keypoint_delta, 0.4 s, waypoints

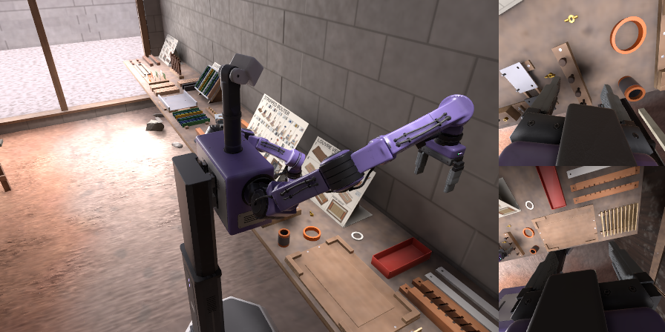R 530 574 855, 0 100 0, 42 0 -91, 94. L 190 991 1324, 0 100 1, -7 1 -100, 75. Base. Camera 1131, 0 52 85, 100 1 0

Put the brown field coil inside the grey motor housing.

R500500500 L462520367450499517553500479 B500500500
